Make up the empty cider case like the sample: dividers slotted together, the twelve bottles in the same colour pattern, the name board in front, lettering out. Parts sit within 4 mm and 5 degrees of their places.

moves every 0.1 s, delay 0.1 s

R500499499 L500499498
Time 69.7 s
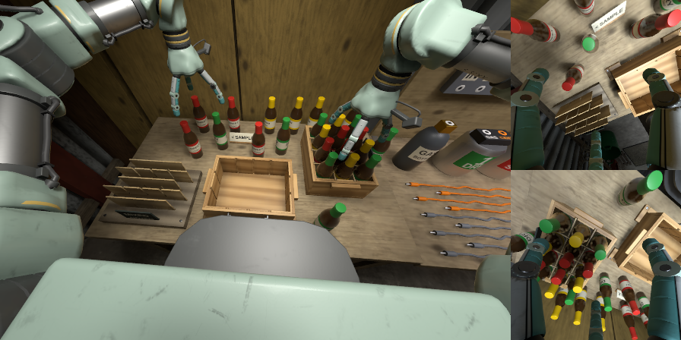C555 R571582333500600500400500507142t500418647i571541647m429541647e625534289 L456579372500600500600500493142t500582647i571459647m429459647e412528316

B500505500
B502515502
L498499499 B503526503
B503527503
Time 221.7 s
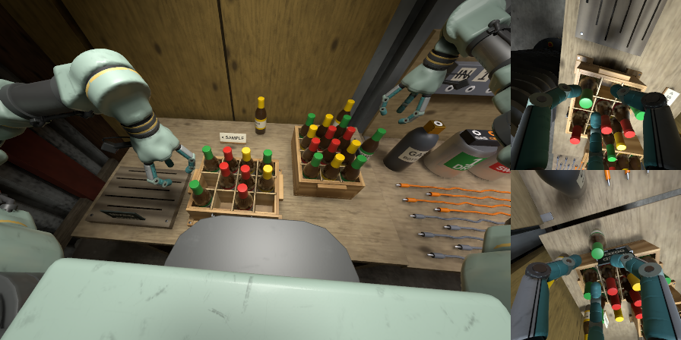C555 R621588366500600500424500435050t500467647i528516647m471517647e619541297 L450593311501600500435501576050t500533647i528484646m472483646e381544296

hold
hold
hold
hold
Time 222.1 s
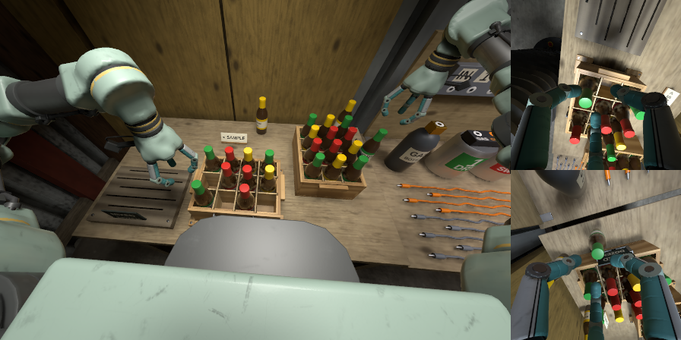C555 R623589366500600500424499435050t500467647i528516647m471517647e617541296 L451593311500600500435500576050t500533647i528484646m472483646e382543297

hold
hold
hold
hold
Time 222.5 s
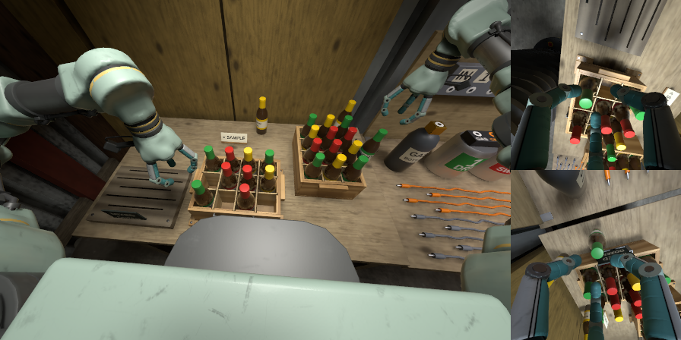C555 R623588366500600500424500435050t500467647i528516647m471517647e619541296 L451593311501600500435500576050t500533647i528484646m472483646e383543297

hold
R496499508505503499500 L507499514
R490500519510507498500 L513499530
R485502531515511497500 L521498549
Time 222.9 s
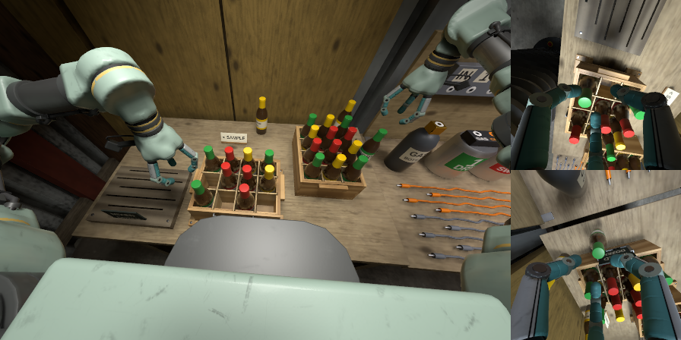C555 R622589367500600502423501436050t500467647i528516647m471517647e618541297 L452593313501600500435500576050t500533647i528484646m472483646e382543298

R482507539518513497500 L525498560
R481515543520515497500 L528498566
R481521544522515498500 L529498567
R481524543522515499500 L529498567
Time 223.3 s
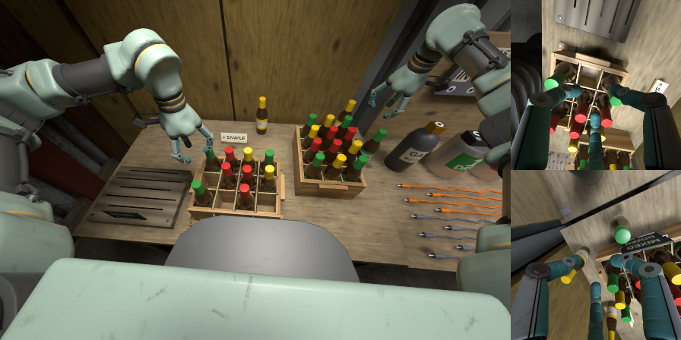C555 R617592380505598520415515450050t500467647i528516647m471517647e616544298 L460593332501600500435501576050t500533647i528484646m472483646e392542306

R480522543523514500500 L529498567
R479519543523514500500 L529499567501500501500
R480516542522513501500 L528499565
R483513537519512501500 L525499557
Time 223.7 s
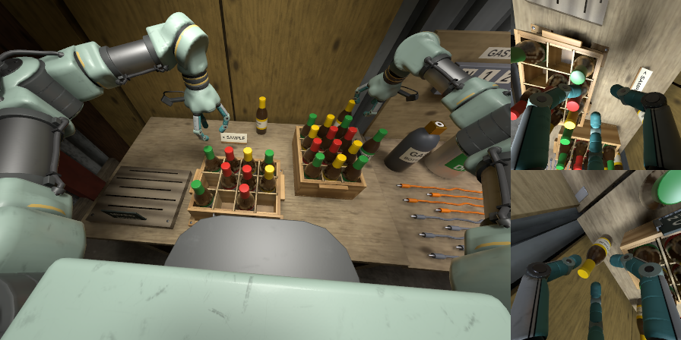C555 R611599395511590542408525469050t500467647i528516647m471517647e614551300 L469592354500600499435501576050t500533647i528484646m472483646e407540316

R486510530516509501500 L520498545
R491506518 L512498528
R494502508506503500500
hold
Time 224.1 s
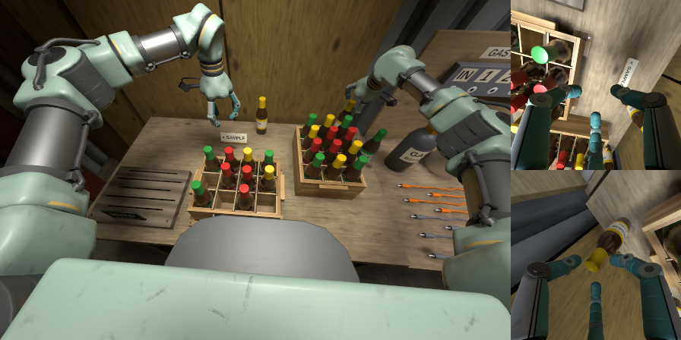C555 R607603405515583554406529482050t500467647i528516647m471517647e610556302 L475593368499600500435500576050t500533647i528484646m472483646e421538321

hold
hold
hold
hold
R499498498
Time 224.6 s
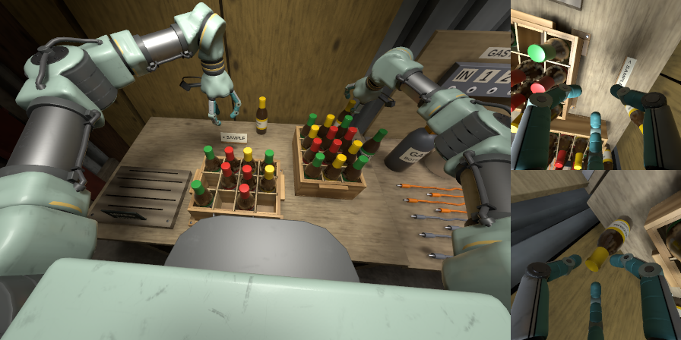C555 R607603406515582555406529483050t500467647i528516647m471517647e609557302 L475592369500600500435499576050t500533647i528484646m472483646e422538322

R498498497 L498499499
hold
hold
R498498498
hold
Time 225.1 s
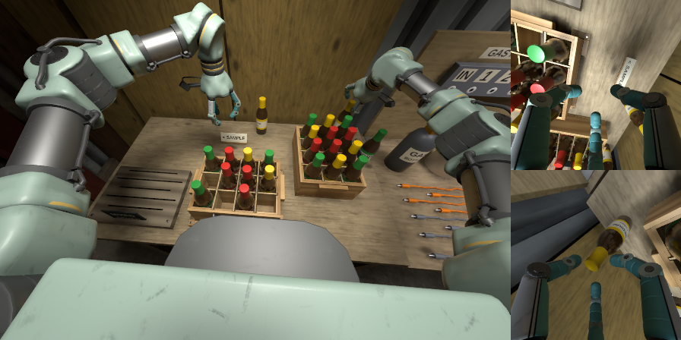C555 R607603405515582555406529483050t500467647i528516647m471517647e610557302 L475592369500600500435500576050t500533647i528484646m472483646e422538322

hold
R500507504 L499499498
R502516509
R503523513
R503522514
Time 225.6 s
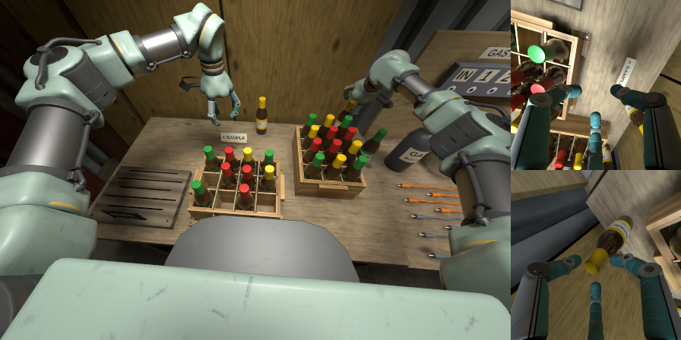C555 R607606407515582555406529483050t500467647i528516647m471517647e608557304 L475592369500600500435499576050t500533647i528484646m472483646e421538322

R502515509
hold
hold
hold
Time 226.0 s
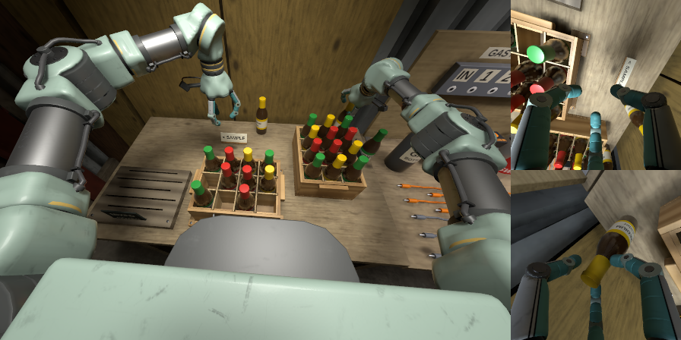C555 R608611411515582555406529483050t500467647i528516647m471517647e602560307 L475593368500600500435500576050t500533647i528484646m472483646e422538321

hold
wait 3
R498498498
hold
hold
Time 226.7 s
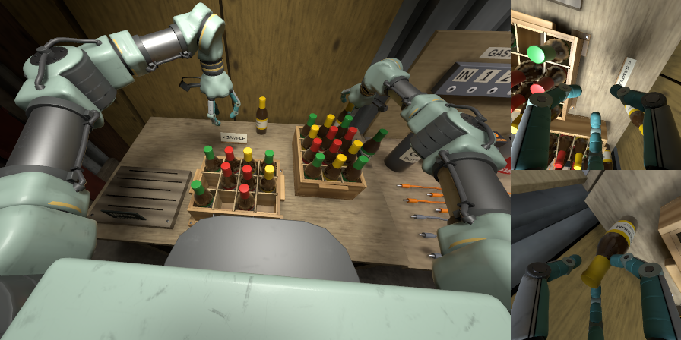C555 R608611411515582555406529483050t500467647i528516647m471517647e602560307 L475592368500600500435500576050t500533647i528484646m472483646e421538322

hold
Rt500505500i496498500m504498500
Rt500513500i489494500m511494500
Rt500513500i489494500m511494500
Rt500506500i500500499m510494500
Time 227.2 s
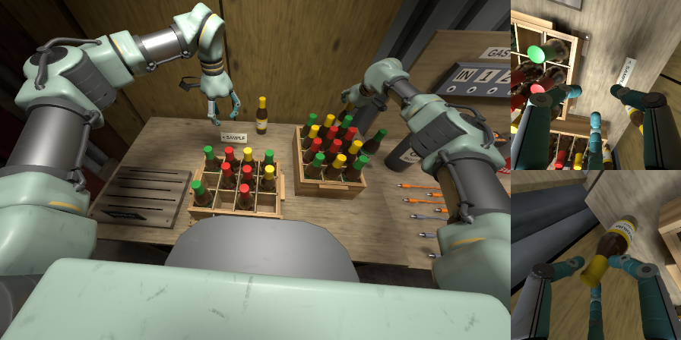C555 R608611411515582555406529483036t500475647i524513647m477514647e601560307 L475592368500600500435500576050t500533647i528484646m472483646e421538322

Ri504502499
Rt500507497i490494496m507496496
Rt500517492i475486489m516491490
Rt500524488i466481481m523487484
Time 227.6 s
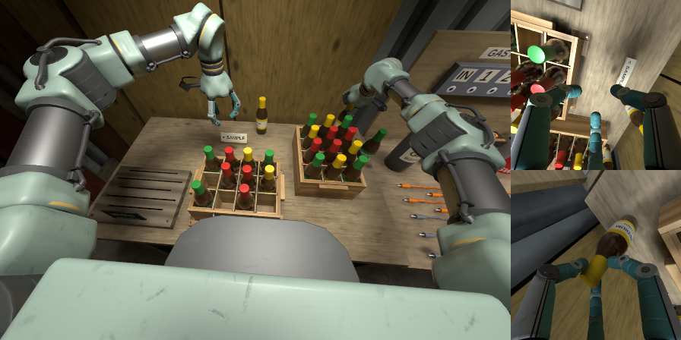C555 R608611411515582555406529483029t500479647i523513647m483510647e601560307 L475592369500600500435500576050t500533647i528484646m472483646e421538322

R498495497t500525487i467481480m525486483
R498482494500500501500i470482481m526486483
R497466490499500501500t500526485i467480477m528484479e507482498
R496447484497500502500t500527484i464478473m530481477
